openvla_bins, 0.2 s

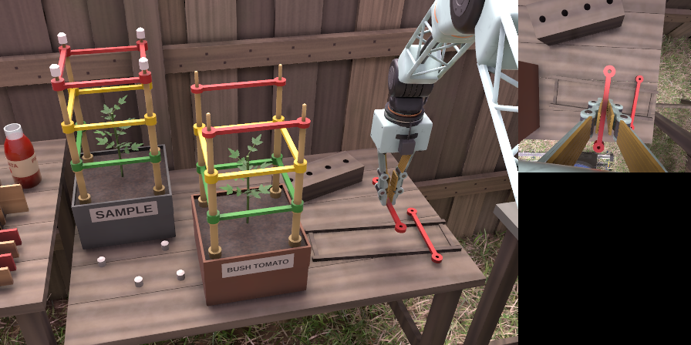R 338 60 1381, 0 80 60, 99 -7 10, 10. Base. Camera 1000, 1 -81 -58

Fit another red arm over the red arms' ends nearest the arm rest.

108 103 107 128 125 127 0 128 128 128
